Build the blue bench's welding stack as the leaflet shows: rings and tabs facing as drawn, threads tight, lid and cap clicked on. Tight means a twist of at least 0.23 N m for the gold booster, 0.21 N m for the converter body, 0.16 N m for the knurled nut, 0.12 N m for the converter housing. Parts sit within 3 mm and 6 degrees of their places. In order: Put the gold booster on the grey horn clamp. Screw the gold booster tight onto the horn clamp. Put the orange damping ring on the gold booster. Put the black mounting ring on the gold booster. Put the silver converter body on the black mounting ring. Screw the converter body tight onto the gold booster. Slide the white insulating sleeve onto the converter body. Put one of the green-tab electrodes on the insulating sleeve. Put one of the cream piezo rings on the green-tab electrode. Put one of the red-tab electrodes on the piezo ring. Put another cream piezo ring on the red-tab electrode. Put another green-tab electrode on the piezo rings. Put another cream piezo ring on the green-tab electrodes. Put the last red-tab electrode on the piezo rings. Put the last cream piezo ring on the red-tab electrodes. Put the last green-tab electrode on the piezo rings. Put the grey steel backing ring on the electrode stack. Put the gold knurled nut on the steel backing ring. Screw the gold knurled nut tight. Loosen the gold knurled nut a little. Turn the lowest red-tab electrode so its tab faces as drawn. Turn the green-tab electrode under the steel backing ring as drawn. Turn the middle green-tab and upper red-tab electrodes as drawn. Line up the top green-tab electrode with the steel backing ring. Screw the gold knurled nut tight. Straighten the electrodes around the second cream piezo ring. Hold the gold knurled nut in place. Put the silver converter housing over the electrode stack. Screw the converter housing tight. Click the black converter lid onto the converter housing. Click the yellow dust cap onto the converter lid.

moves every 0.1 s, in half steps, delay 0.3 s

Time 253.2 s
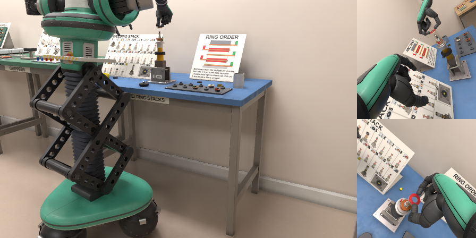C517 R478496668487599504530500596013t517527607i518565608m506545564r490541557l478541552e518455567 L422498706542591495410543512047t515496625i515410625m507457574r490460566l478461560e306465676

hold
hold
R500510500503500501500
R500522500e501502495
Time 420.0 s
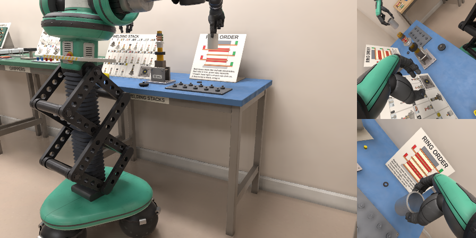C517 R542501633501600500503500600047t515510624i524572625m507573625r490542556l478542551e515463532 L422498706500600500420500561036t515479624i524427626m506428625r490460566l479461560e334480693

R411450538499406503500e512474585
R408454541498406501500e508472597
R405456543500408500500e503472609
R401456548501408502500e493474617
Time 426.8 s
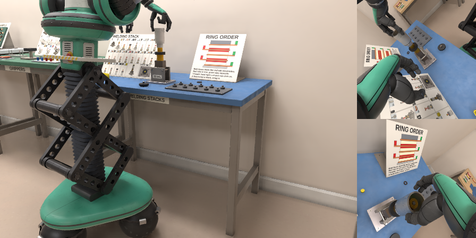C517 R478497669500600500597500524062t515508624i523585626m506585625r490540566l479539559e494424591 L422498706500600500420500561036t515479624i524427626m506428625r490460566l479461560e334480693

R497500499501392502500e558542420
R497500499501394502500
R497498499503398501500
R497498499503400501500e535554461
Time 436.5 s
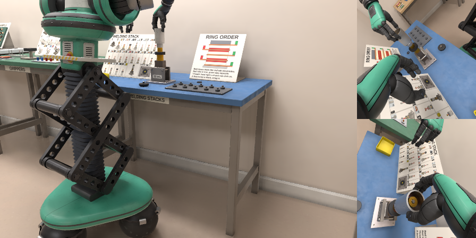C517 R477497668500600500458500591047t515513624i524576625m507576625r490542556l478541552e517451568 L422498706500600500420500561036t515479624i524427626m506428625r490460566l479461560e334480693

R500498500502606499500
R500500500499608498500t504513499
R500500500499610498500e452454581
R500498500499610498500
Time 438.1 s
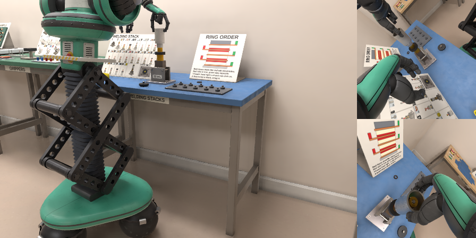C517 R477497668500600500595500469052t515511625i524578625m506578625r490543556l478542551e491432602 L422498706500600500420500561036t515479624i524427626m506428625r490460566l479461560e334480693

Rr500498506l501498505
Rt500501500r500499504l501499503
Rr500500504
Rr500500502l500500502
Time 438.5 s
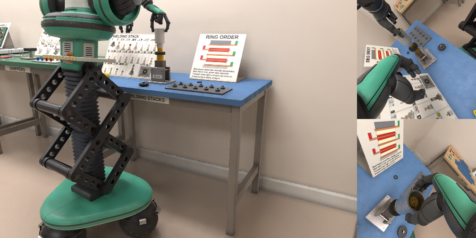C517 R477497668500600500595500470062t515508625i524584625m507585625r490542559l478541554e491432602 L422498706500600500420500561036t515479624i524427626m506428625r490460566l479461560e334480693

R500498500500470500500r500500502e510490481
R501498502500428500500r500500502l500500502
R501498502500400500500r500500502e545488435
R500498500501392502500r500499501l501500501
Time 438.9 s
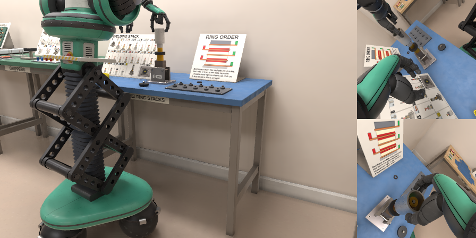C517 R477497668500600500596500471061t515509625i524585625m507585625r490541564l478540557e492431601 L422498706500600500420500561036t515479624i524427626m506428625r490460566l479461560e334480693

R497498499501392502500r500499501e557510419
R498500501501392502500l500500501
R498500501502392499500e553532416
R498498501503390501500
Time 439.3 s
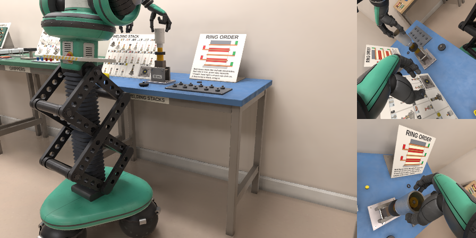C517 R477497668500600500592500539061t515509625i524585625m506585625r490540566l479540559e502431587 L422498706500600500420500561036t515479624i524427626m506428625r490460566l479461560e334480693

R498498501501392502500
R498498501501396502500e533548449
R500498500501398502500
R498498501501400502500
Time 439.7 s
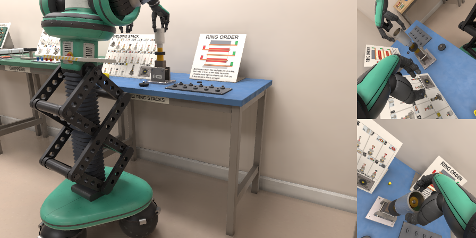C517 R477497669500600500539500592061t515509625i524585625m506585625r490540566l478540559e512439572 L422498706500600500420500561036t515479624i524427626m506428625r490460566l479461560e334480693

R498500501501400502500e520568507
R500500500501398502500
R502500499499396503500
R500500500499394503500
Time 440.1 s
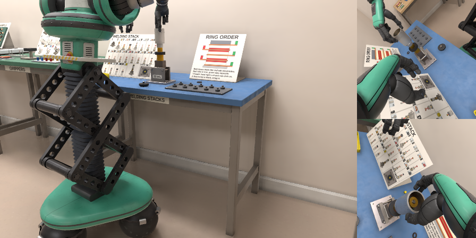C517 R476497668501600500469501595061t515509625i524585625m506585625r490540566l478540559e516450569 L422498706500600500420500561036t515479624i524427626m506428625r490460566l479461560e334480693

R497500499499392503500t500504500i500495500m500495500e481530580
R496500498499392503500
R496498498498392501500t500504500i500495500m500495500e461508592
R499498498498392501500t500504500i500495500m500495500
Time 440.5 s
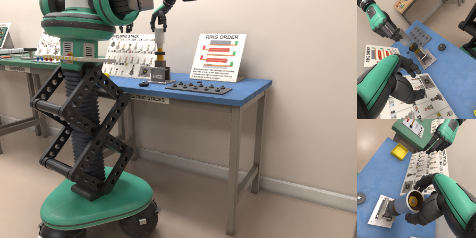C517 R477497668501600501413501549061t515509625i524584625m506585625r490540566l478540559e515459581 L422498706500600500420500561036t515479624i524427626m506428625r490460566l479461560e334480693

R497498499498406501500t500499500i500495500m500495500
R497500499497446499500i500499500m500495500
Rt499503500m500499500
Rt500509499i500499500m500499499r500500499l501500499
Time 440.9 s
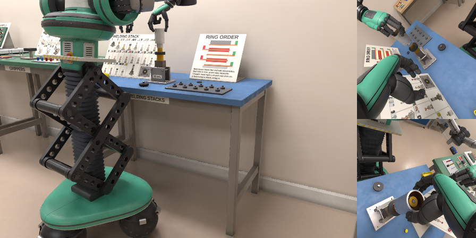C517 R477497668500600501403500476050t515513625i524578625m506578625r490540566l478540560e507461598 L422498706500600500420500561036t515479624i524427626m506428625r490460566l479461560e334480693

Rt500514499i499495500m500497499r500500497l501500497
Rm500496499
Rt501513499i499493499m500494499r500500497l501500497
Rm500493499r500500497
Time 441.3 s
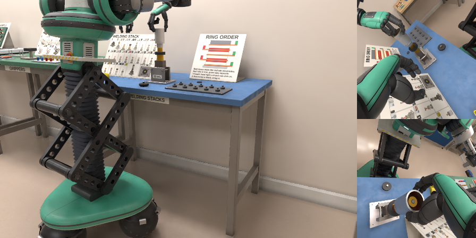C517 R476497668500600500408501462049t515513624i524577625m506577625r490540566l479540559e505461600 L422498706500600500420500561036t515479624i524427626m506428625r490460566l479461560e334480693

Rr500500497l500500498
Rr500500497l500500498
R499500498500502500500e502492496
R500500500500534500500m500495498r500501497l500501498e519496473
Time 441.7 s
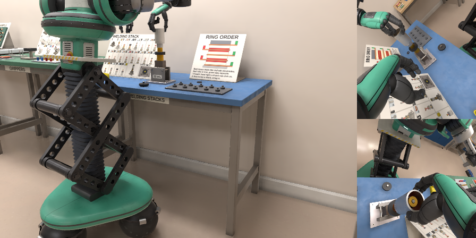C517 R476497668501600500408501462048t515513625i523576625m506576625r490540562l479540555e505461600 L422498706500600500420500561036t515479624i524427626m506428625r490460566l479461560e334480693

R500500500500574500500
R500500500501600502500e548500415
R500500500503608501500t501513498m500495499r499501499l500501498
R500500500502610499500e534480407
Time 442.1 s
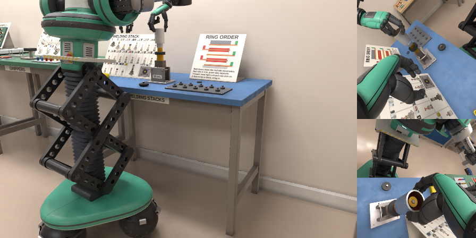C517 R476497668501600500403501477048t515513625i524576625m506576625r490540558l479540553e509460595 L422498706500600500420500561036t515479624i524427626m506428625r490460566l479461560e334480693

R499500503501608502500
R499500503501606502500r500501499
R500500500503604501500e505460441 Le501500502
R500498500502602499500
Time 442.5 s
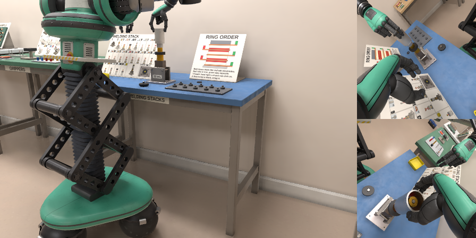C517 R477497668501600500414501550048t514513624i524576625m506576625r490541557l478541551e516457577 L422498706500600500420500561036t515479624i524427626m506428625r490460566l479461560e334479693

R500498500500600500500
R498500501500600500500t503513499r500501499
R498500501502602499500e478448522
R498500501501604497500
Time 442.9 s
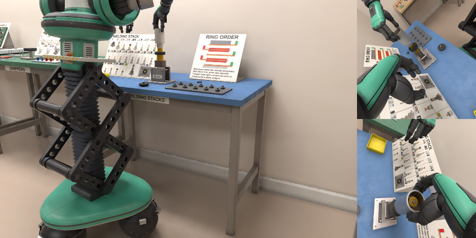C517 R477497668500600500469500595047t514513624i524576625m506576625r490542556l478542551e516449568 L422498706500600500420500561036t515479624i524427626m506428625r490460566l479461560e334480693

R500500500499606498500
R500498500499608498500t504514498e454452577
R500498500498610497500
R500500500498610497500e438466593
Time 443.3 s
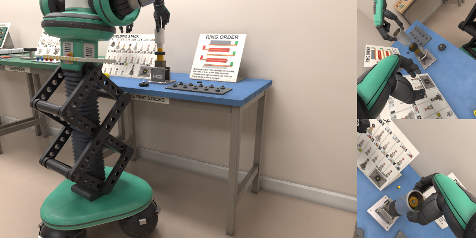C517 R477497668499600501540500592047t514513624i523576625m506576625r490543556l478542551e511439574 L422498706500600500420500561036t515479624i524427626m506428625r490460566l479461560e334480693

R500500500498610497500t504513499
R500498500499608498500e440490583
R500500500497608499500e432484574
R500498500497590499500t502507500i500497500m500497500
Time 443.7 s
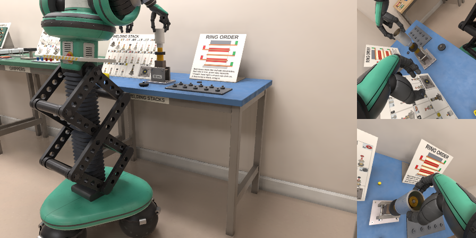C517 R477497668499600501593500538047t515514624i523576625m506576625r490543556l478542551e501433591 L422498706500600500420500561036t515479624i524427626m506428625r490460566l479461560e334479693

R498498501499550498500t500501500i500499500m500499500
R501500502499516498500t500499500i500501500m500501500
Rt500498500i500501500m500501500
Rt500498500i500502500m500502500
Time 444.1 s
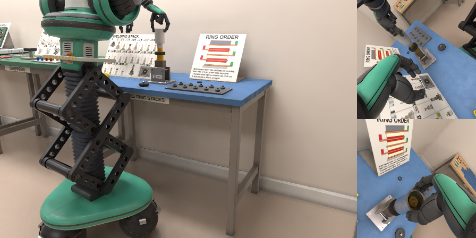C517 R477497668500600501596501472048t515513625i524577625m506577625r490543556l478542551e491431602 L422498706500600500420500561036t515479624i524427626m506428625r490460566l479461560e334479693

Rt500498500i500503500m500503500
Rt500495500i500507500m500507500r500499502l500499501
Rt500497500r500498506l500498505
R499498498t500499500r500499504l500499504
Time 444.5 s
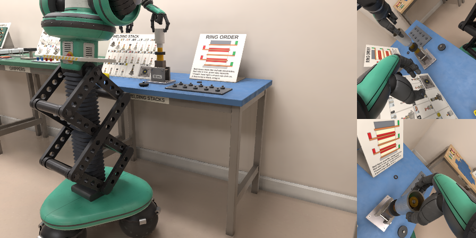C517 R477497668500600501595500469052t515511624i524578625m506578625r490543556l478542551e491431602 L422498706500600500420500561036t515479624i524427626m506428625r490460566l479461560e334479693

Rr500498504l501499506
Rr500499505
Rl501499504
R501500502500480500500r500501503l500500502e505492488
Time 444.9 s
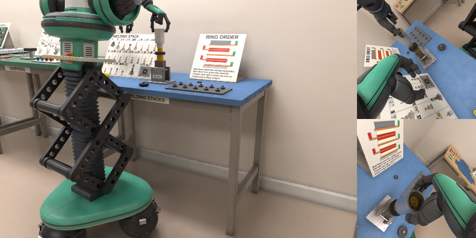C517 R477497668500600501595500469062t514508625i524585625m506585625r490541560l478540554e491431602 L422498706500600500420500561036t515479624i524427626m506428625r490460566l479461560e334479693

R501500502500440500500r500500502
R500498500500408500500r500500501
R500498500500394500500e550494427
R500498500500392500500
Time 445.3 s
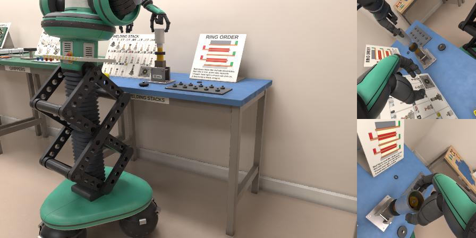C517 R477497668500600500598500479062t514508624i524585625m506585625r490540565l479539559e493430599 L422498706500600500420500561036t515479624i524427626m506428625r490460566l479461560e334480693

R498498501501392502500
R498500501501392502500e558532416
R498500501501392502500
R497500499501392502500e543542427
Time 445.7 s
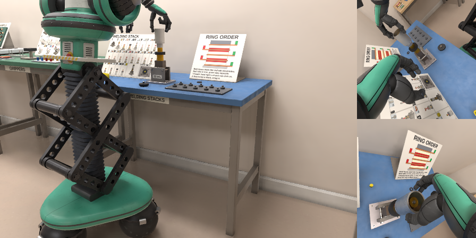C517 R477497669500600500586500551062t514508624i524585625m506585625r490540566l479539560e504432584 L422498706500600500420500561036t515479624i524427626m506428625r490460566l479461560e334480693

R497500499501394502500
R500500500501398502500
R500498500501400502500
R501498502501400502500e522568501
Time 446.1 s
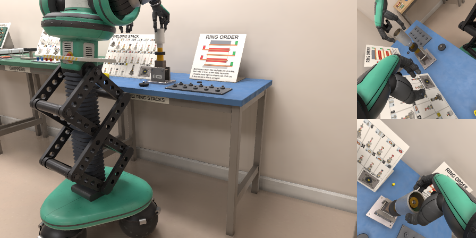C517 R477497669500600500536500593062t514508624i524585625m506585625r490540566l479539560e511438573 L422498706500600500420500561036t515479624i524427626m506428625r490460566l479461560e334479693

R500500500501400502500
R500502500499398503500
R497500499499394503500
R497500499499392503500t501502500i500497500m500497500e485530573
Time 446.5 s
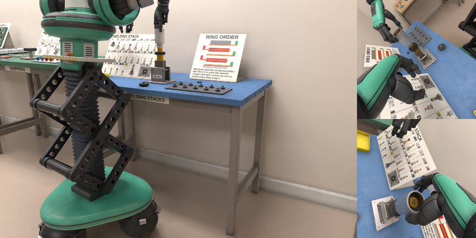C517 R477497669502600500457501590062t514508624i524585625m506585625r490540566l479539560e517452570 L422498706500600500420500561036t515479624i524427626m506428625r490460566l479461560e334480693

R499500498499392503500t501505500i500495500m500495500
R499498498498392501500i500495500m500495500
R498500497498390501500t500504500i500495500m500495500e454506593
R496500498498398501500t500504500i500495500m500495500
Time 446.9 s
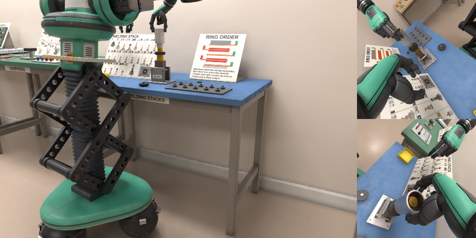C517 R477497668501600501407501537059t515509624i524583625m506583625r490540566l479539560e514459584 L422498706500600500420500561036t515479624i524427626m506428625r490460566l479461560e334479693

R497500499497434499500t500499500i500495500m500495500
Ri500499500m500495500
R501498497499494498500t499501500m501500500
Rt500507500i500498500m500499500
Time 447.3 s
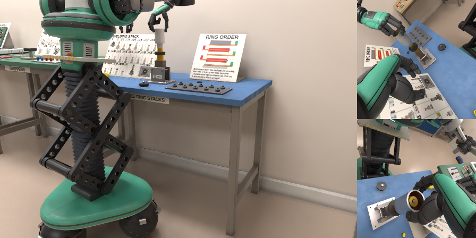C517 R476497668499600501406500466050t516512625i524577626m506577625r490540566l479539560e506460599 L422498706500600500420500561036t515479624i524427626m506428625r490460566l479461560e334480693

Rt500512499i499495499m500497499r500500497l500500498
Rt501513498i499493499m500494498l501500497
Rt501512499r500500497
Rt501512499i500492499m500493498r500500497l501501497
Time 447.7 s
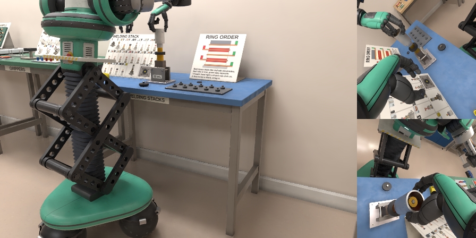C517 R476497668500600501408500461049t515512625i524577626m506576626r490540566l479539559e506460600 L422498706500600500420500561036t515479624i524427626m506428625r490460566l479461560e334480693

R499500498500508500500t501515498m500492498r500500497
R500500500500544500500t502518498i499490499m500491498r500500497l500500498e523494464
R500500500500582500500r500500497l500500498
R500500500500604500500t502519497l500500498
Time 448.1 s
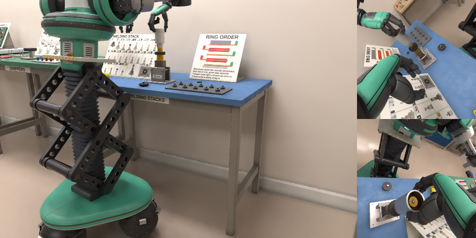C517 R476497668500600500407500463047t515513624i524576625m506575625r490540561l479540555e506460600 L422498706500600500420500561036t515479624i524427626m506428625r490460566l479461560e334480693

R500500500501608502500r500501498l500501498e542494409
R501500502501610502500
R501500502502610499500
R500500500502608499500t503519497r499501499l500501499e512464429
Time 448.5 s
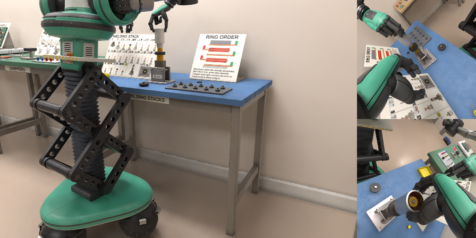C517 R476497668501600500404501527047t515513624i524576626m506575625r491540558l479540553e514459584 L422498706500600500420500561036t515479624i524427626m506428625r490460566l479461560e334479693

R500500500503604501500
R498500501501602502500
R498500501500600500500i499490498r500501499e488448486
R498500501500600500500
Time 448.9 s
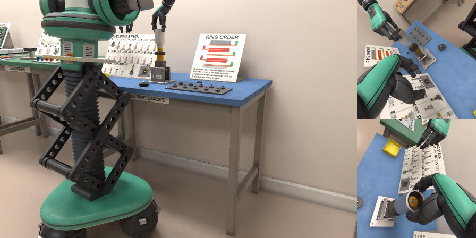C517 R477497669501600500449500586047t515513624i524576626m506575625r490541557l478542552e517453570 L422498706500600500420500561036t515479624i524427626m506428625r490460566l479461560e334479693

R497500499502602499500
R497500499501604497500e470448548
R498500501499606498500
R498500501499608498500e451450579
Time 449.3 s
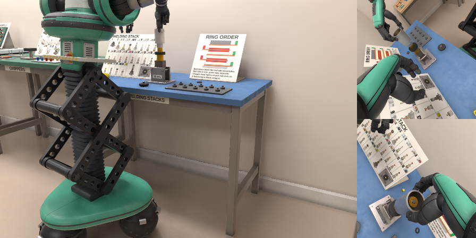C517 R477497669499600500508500600047t515513624i524575625m506575625r490542556l478542551e515445568 L422498706500600500420500561036t515479624i524427626m506428625r490460566l479461560e334480693

R498500501499610498500
R500500500499610498500
R497500499499610498500e441482585
R497500499499598498500t505519497r500501500
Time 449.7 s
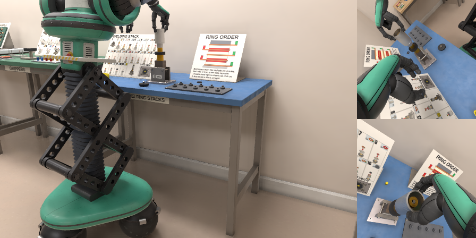C517 R477497668499600501574500567047t515513624i524575625m506575625r490542556l478542551e508436579 L422498706500600500420500561036t515479624i524427626m506428625r490460566l479461560e334479693

R497498499497580499500e452494557
R498500501497564499500e455488542
R498498501499552498500
R498498501500536500500
